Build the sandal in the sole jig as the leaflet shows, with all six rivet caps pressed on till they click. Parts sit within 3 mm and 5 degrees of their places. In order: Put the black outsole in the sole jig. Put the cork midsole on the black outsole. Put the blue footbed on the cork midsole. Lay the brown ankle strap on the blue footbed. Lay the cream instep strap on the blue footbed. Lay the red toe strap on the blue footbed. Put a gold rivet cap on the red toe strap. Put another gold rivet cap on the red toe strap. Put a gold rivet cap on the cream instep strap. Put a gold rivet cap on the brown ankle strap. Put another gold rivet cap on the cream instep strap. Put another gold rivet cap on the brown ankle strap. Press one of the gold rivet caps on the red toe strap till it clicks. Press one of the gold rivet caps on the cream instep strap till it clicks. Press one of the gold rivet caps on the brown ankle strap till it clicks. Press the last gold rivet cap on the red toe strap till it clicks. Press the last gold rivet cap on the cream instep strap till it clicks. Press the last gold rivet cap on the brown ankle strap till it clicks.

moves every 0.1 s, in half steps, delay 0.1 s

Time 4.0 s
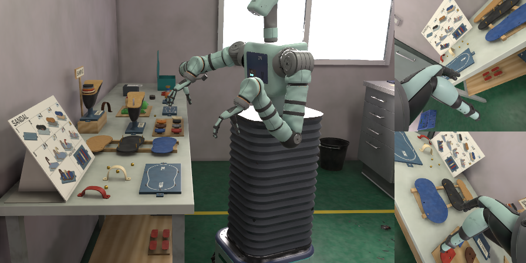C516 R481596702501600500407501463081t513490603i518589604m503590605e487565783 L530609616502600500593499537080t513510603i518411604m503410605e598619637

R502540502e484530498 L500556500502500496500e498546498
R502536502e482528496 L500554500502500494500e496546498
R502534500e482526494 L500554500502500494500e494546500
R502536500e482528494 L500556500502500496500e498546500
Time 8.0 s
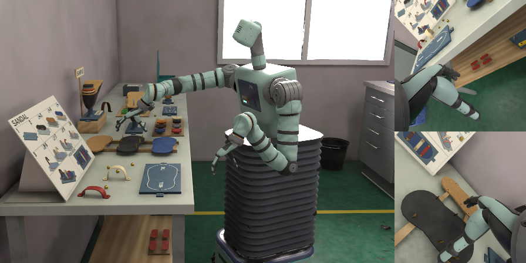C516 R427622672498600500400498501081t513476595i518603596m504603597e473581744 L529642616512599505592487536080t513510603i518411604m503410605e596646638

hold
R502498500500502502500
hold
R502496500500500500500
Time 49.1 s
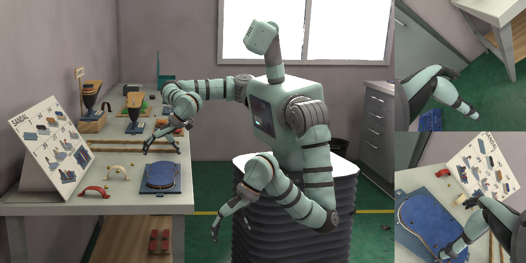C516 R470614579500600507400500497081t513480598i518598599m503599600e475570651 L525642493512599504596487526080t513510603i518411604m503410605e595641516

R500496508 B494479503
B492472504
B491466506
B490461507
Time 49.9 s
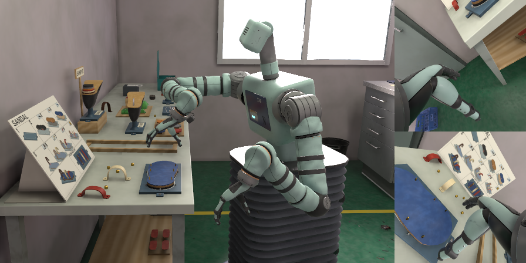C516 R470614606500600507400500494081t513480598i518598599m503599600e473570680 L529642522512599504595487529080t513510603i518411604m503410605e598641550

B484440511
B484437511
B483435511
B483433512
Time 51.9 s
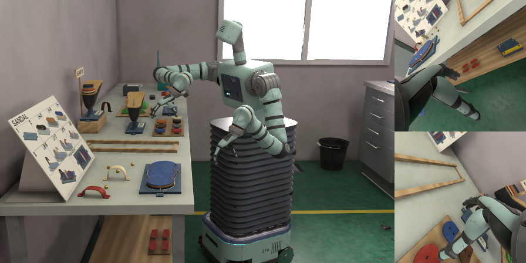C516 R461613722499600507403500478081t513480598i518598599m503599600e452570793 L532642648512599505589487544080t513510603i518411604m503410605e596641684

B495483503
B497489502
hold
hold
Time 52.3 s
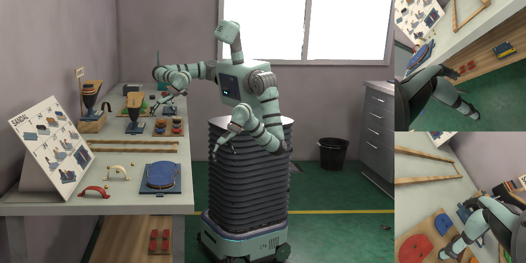C516 R460613728499600507403500477081t513480598i518598599m503599600e450570797 L531642655512599505588487545080t513510603i518411604m503410605e596641690

hold
hold
hold
hold
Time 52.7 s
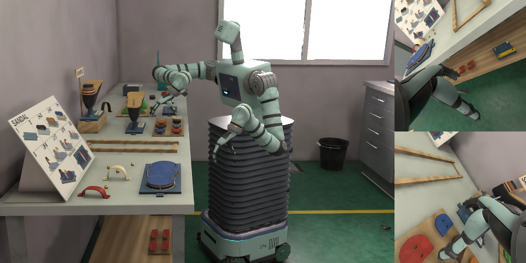C516 R460614727499600507403500477081t513480598i518598599m503599600e451570797 L532642654511599506588487545080t513510603i518411604m503410605e596641690

hold
hold
R494482514502494502500t500501501i500498501m500498501
R485464528506488504500t500506504i500492505m500493505
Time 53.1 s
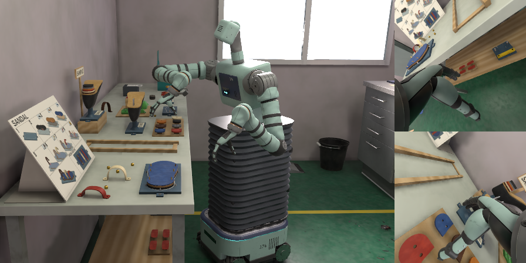C516 R459612728498600507403500475081t513480598i518598599m503598600e450569799 L531642654511599506588487545080t513510603i518411604m503410605e596641690

R477446543508484504500t500511506i500488506m500488505
R471432555512480504500i500487505m500488504
R467426559514476506500t500509503i500489502m500488501e491476566
R465424559512474506500m500494501e495484566
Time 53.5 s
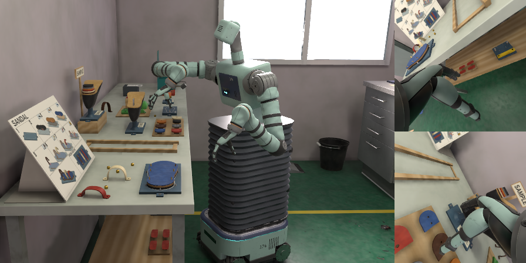C516 R453599739493599515408499461081t513491604i518583605m504585605e448562811 L532642654511599506588487545080t513510603i518411604m503410605e596641690

R463426563512476508500m500496500e499484568
R461430565514476508500t500503500e503486566
R457438569514478506500t500500501i500499501m500498500e505500570
R452450573512478506500t500502501i500497501m500498500
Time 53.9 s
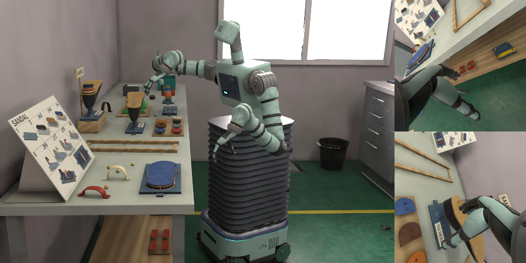C516 R445585751485597521416499446073t513495604i518581605m504581605e449560827 L531642654511599506588487545080t513510603i518411604m503410605e596641690

R446462577510480508500t500503500i500500501m499500500
R442474579508482508500t500503500i500501500m500501500
R442486579508484508500m500501500e519540570
R440492579508486508500e521544562
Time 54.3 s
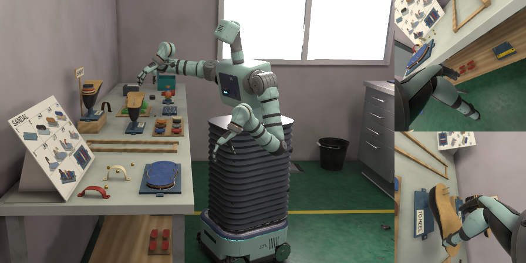C516 R432578769477594524425499434070t513498605i518581606m503581605e453566844 L531642654511599506588487545080t513510603i518411604m503410605e596641690

R438496579506486506500e525542557
R438498581506486506500e529536555
R440498581506488508500e529534549
R440498579506488508500e527532539
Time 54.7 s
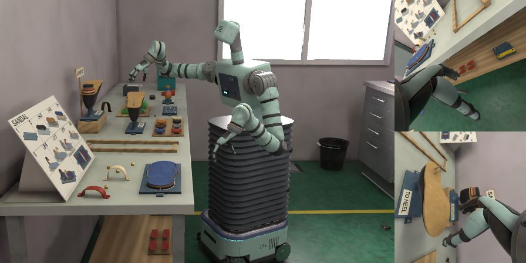C516 R418578786471592526433499426071t513498604i518581606m503581605e459574857 L531642654511599506588487545080t513510603i518411604m503410605e596641690

R438500579508486508500e523534530
R438504579508488508500e521534524
R440512575506490506500e516536516
R440520573504490504500e512538508
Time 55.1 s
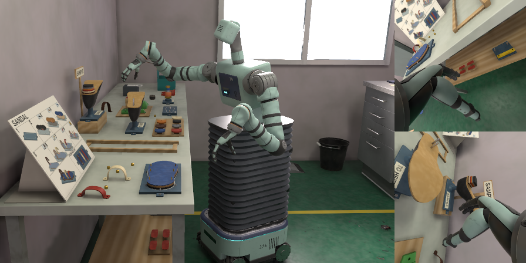C516 R403579804464589526440499420071t513498604i518581606m503581605e464581863 L531642655511599506588487545080t513510603i518411604m503410605e596641690

R439534569504492504500e510542500
R441544565504494504500e508542496
R445552559e508542492
R447562553
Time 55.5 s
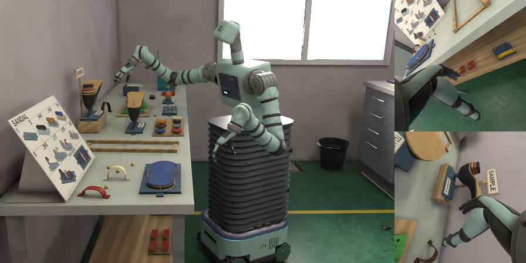C516 R390587820461588526445500417071t513498604i518581606m503581605e467590863 L531642655512599506588487545080t513510603i518411604m503410605e596642690

R449566551
R449568549
R449568547
R451566545
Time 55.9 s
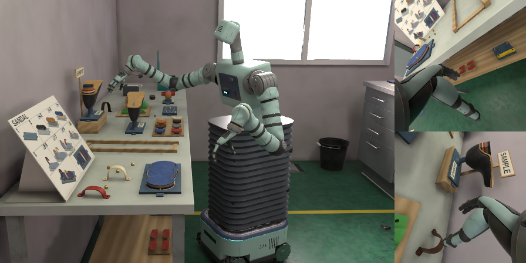C516 R377603832461588526445500417071t513498604i518581606m503581605e467596860 L531642655512599506588487545080t513510603i518411604m503410605e596641690

R455562541
R463554533
R472542521
R482532510
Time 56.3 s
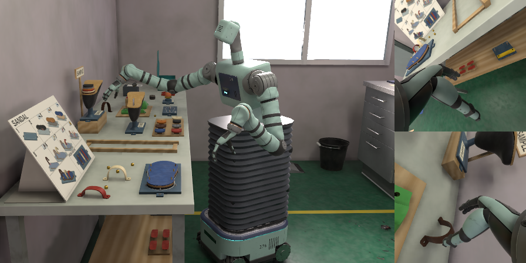C516 R367617842461588526445500417071t513498604i518581606m503581605e465598856 L531642655512599506588487545080t513510603i518411604m503410605e596641690

R492516500
hold
hold
hold
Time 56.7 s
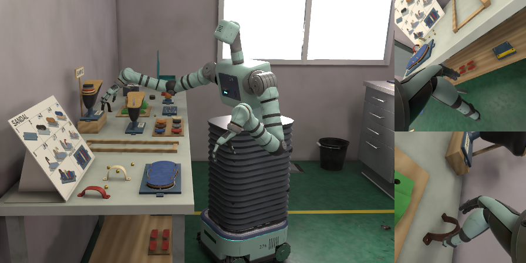C516 R366620843460588526445500417071t513498604i518581606m503581605e464598855 L531642655512599506588487545080t513510603i518411604m503410605e596641690

hold
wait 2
R504494496
hold
hold
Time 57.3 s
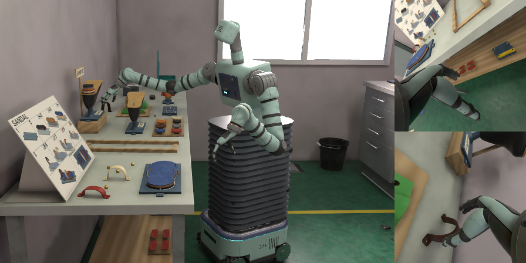C516 R366620842460588526445500417071t513498604i518581606m503581605e464598855 L531642655512599506588487545080t513510603i518411604m503410605e596641690

hold
R494510506
R486524512500502502500
R484528512500504502500
R486528512
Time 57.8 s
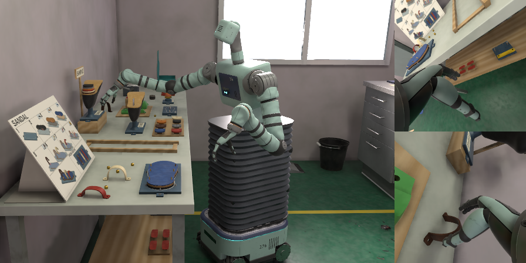C516 R364624844460588527444500417071t513498604i518581606m503581605e463598852 L531642655512599506588487545080t513510603i518411604m503410605e596641690

R490524510
R492518506
R498510504
R502500500
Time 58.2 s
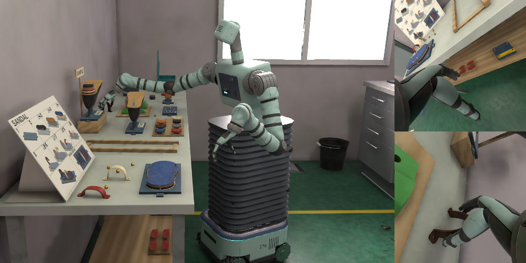C516 R361630846460588527443500418071t513498604i518581606m503581605e462598850 L531642655512599506588487545080t513510603i518411604m503410605e596641690

hold
Rt500503500i500499500m500497500
Rt500505500i500497500m500495500
Rt500505500m500495500
Rt500505500i500497500m500495500
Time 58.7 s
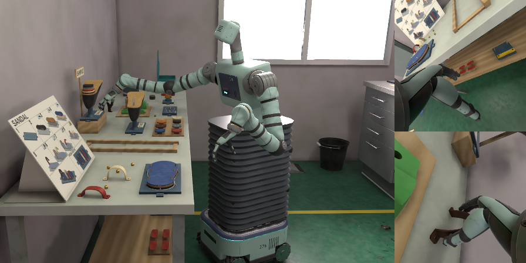C516 R361630846460588527443500418063t513502605i518578606m503577605e462598850 L531642655512599506588487545080t513510603i518411604m503410605e596641690

Rt500505500i500497500m500495500
Rt500505500m500495500
Rt500504500i500497500m500495500
Rt500499500m500499500
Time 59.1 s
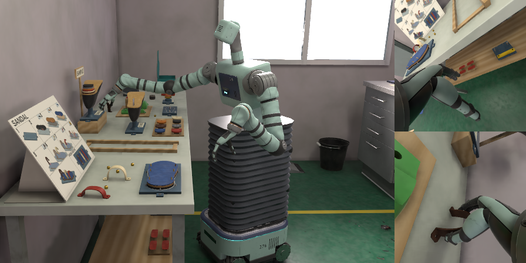C516 R361630846460588527443500418056t513506605i518576606m503573605e462598850 L531642655512599506588487545080t513510603i518411604m503410605e596641690

Rt500499500i500497500
Ri500497500m500501500
hold
Ri500502500
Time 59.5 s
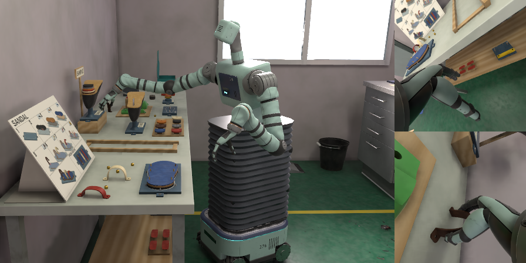C516 R361630846460588527443500418056t513504604i518574606m503573605e462598850 L531642655512599506588487545080t513510603i518411604m503410605e596641690

Rt500504500i500500499m500498500
Ri500499500
R502494500
R502486500t500504500i500498500m500498500
R504476500
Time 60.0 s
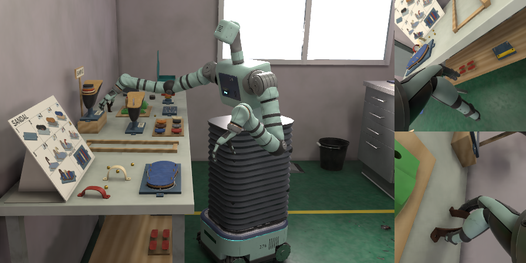C516 R361629846460588527443500418054t513506604i518573606m503572605e461597850 L531642655512599506588487545080t513510603i518411604m503410605e596641690

R504462500
R504450500
R504450498
R502456498
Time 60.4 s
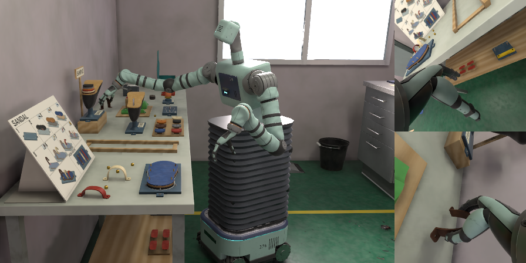C516 R361620846460588527443500418054t513506604i518573605m503572606e461594851 L531642655512599506588487545080t513510603i518411604m503410605e596641690

R502472500
hold
hold
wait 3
R516482506
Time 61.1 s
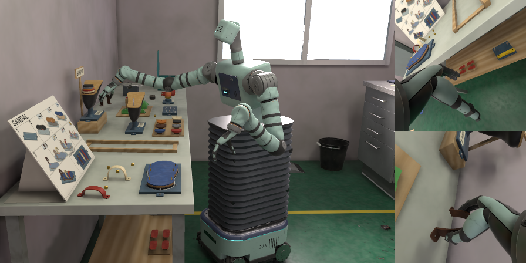C516 R361617846460588527443500418054t513506604i518573605m503572606e460593851 L531642655512599506588487545080t513510603i518411604m503410605e596641690

R532466513
R547450523
R557438529
R565430531e533496549
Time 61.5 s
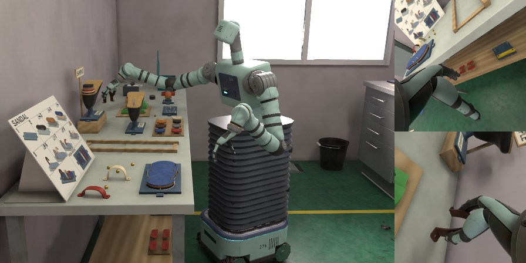C516 R368610850460587527443500418054t513506604i518573605m503572606e467594861 L531642655512599506588487545080t513510603i518411604m503410605e596641690

R567430533
R567430533
R567428531
R565430531
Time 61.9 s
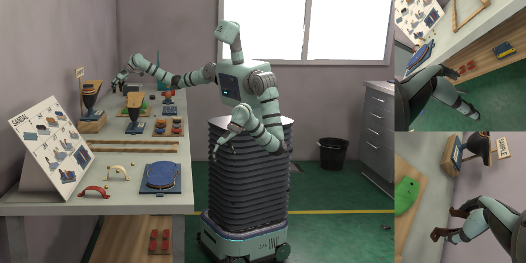C516 R384593858460587527443500418054t513506604i518573605m503572606e475590872 L531642655512599506588487545080t513510603i518411604m503410605e596642690

R559436529
R544450521
R532466515
R518480508
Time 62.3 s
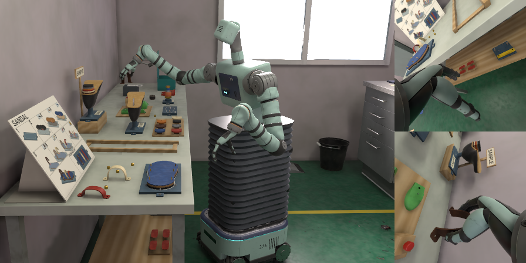C516 R394583863460587527443500418054t513506604i518573605m503572606e481586878 L531642655512599506588487545080t513510603i518411604m503410605e596642690

hold
hold
hold
B501502500
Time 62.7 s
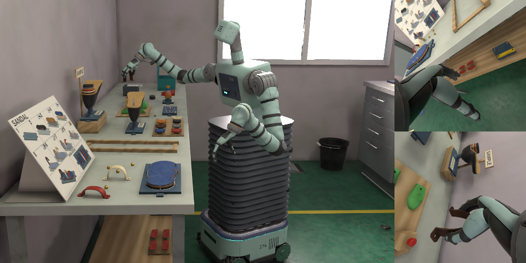C516 R394582863460588527443500418054t513506604i518573605m503572606e481585879 L531642655512599506588487545080t513510603i518411604m503410605e596642690

B504507500
B508514500
B512521500
B516528501
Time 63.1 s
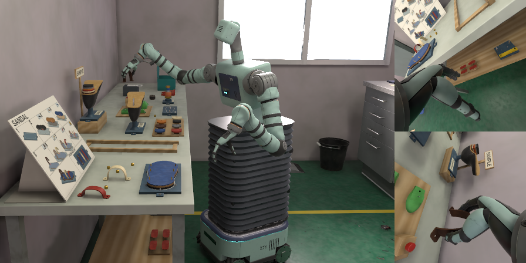C516 R394582857460588527443500418054t513506604i518573605m503572606e480585872 L531641648512599505588487545080t513510603i518411604m503410605e595642683

B520535501
B523541501
B526546501
B528551501
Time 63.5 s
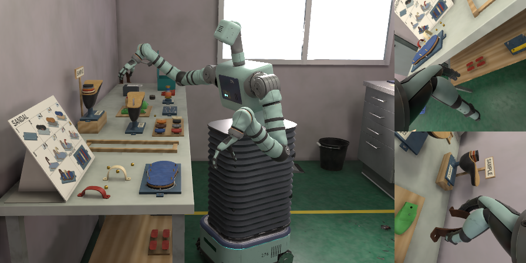C516 R393582836460588527444500417054t513506604i518573605m503572606e479585851 L531642628512599506588487545080t513510603i518411604m503410605e595642663

B530554501
B532557501
B533559501
B534560501
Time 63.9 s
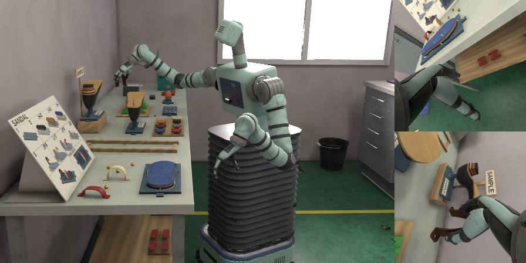C516 R392582806460588527444500417054t513506604i518573605m503572606e478585823 L530642599512599506588487545080t513510603i518411604m503410605e594642634

B534560501
B533559501
B532557501
B531554501
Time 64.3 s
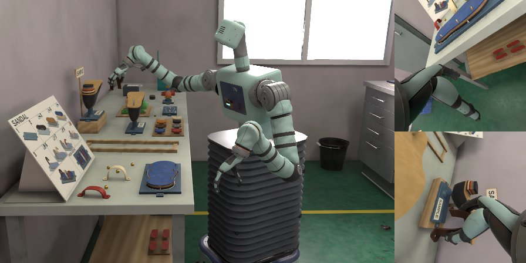C516 R390582775460588527444500417054t513506604i518573605m503572606e477585792 L529642568511599506588487546080t513510603i518411604m503410605e593642604

B528551501
B526546501
B523541500
B520535500
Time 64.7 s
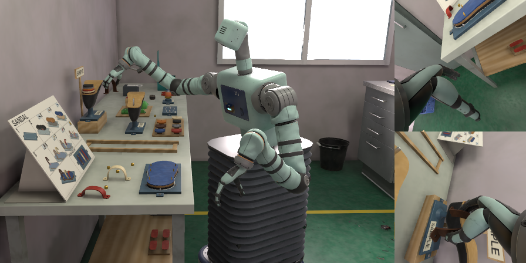C516 R389582749460588527444500417054t513506604i518573605m503572606e476585768 L529642542511599506588487546080t513510603i518411604m503410605e593641581

B516529501
B512522501
B508515500
B504507500
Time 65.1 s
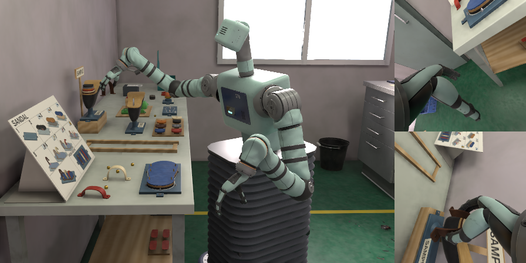C516 R389582739460588527444500417054t513506604i518573605m503572606e475585756 L529642532511599506588487546080t513510603i518411604m503410605e593642569

hold
hold
hold
hold
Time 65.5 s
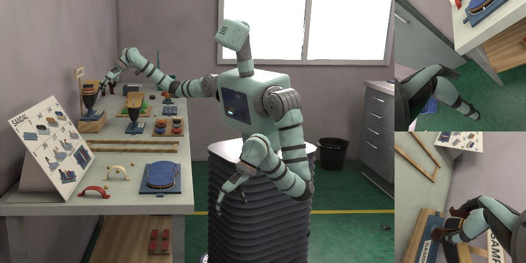C516 R389582739460588526444500417054t513506604i518573605m503572606e475585756 L529642533511599506588487546080t513510603i518411604m503410605e593642568

hold
hold
hold
R504496498
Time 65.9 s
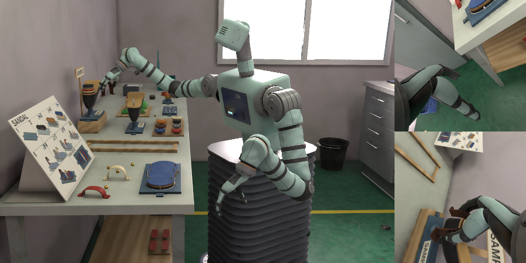C516 R389582739460588527444500417054t513506604i518573605m503572606e475585756 L529642532511599506588487546080t513510603i518411604m503410605e592642568

R514500480500492500500
R523504457500484500500
R535508433500476500500
R544510417500470500500
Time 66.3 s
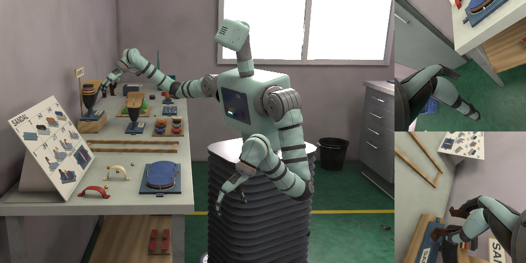C516 R393584730457588522454500411054t513506604i518573605m503572606e476587756 L529642532512599506588487546080t513510603i518411604m503410605e592642568

R548512409500466502500
R548514407498464500500e498524490
R548514405498464500500e492522486
R548514405500464500500e490516486
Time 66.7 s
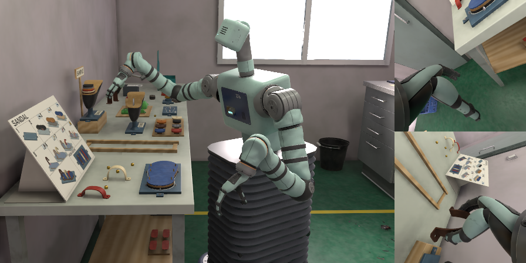C516 R403587709452587511478500402054t513506604i518573605m503572606e477592755 L529642532512599506588487546080t513510603i518411604m503410605e592642568

R548514405500464500500e488514484
R548512405498464500500e484514480
R548512407498464500500e479512476
R548514405498464498500e475512473
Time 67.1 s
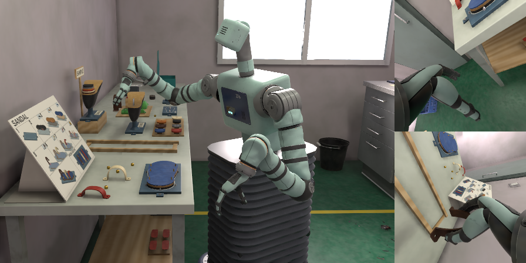C516 R414592686451587496508500400054t513506604i518573605m503572606e474595751 L529642532511599506588487546080t513510603i518411604m503410605e592641568

R548514405498464498500e471514467
R548514405498462500500e469514461
R546512405498464500500e465512455
R546512405498464500500e465516449
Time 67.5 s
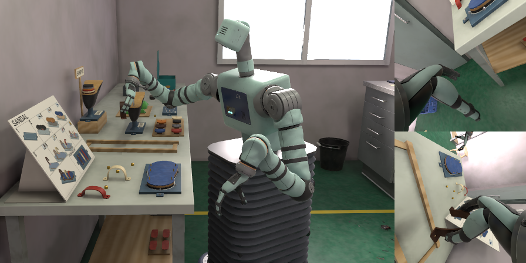C516 R423595667454587485531500405054t513506604i518573605m503572606e467597743 L529642532512599506588487546080t513510603i518411604m503410605e592641568

R546514405498464500500e465520441
R546514405498464500500e465520435
R548514405498464500500e464520429
R546512405498464500500e468518423
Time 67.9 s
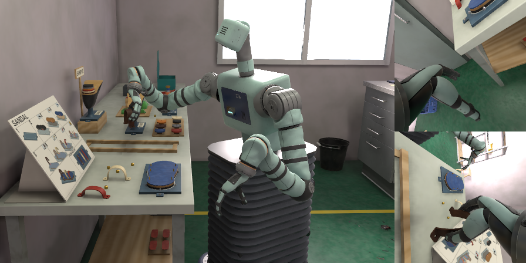C516 R434599643460587471558499418054t513506604i518573605m503572606e459601730 L529642532512599506588487546080t513510603i518411604m503410605e593642568

R546512405498464500500e472518417
R546514405498464500500e476516412
R546514405498464502500e480516408
R546512405498464502500e486512404
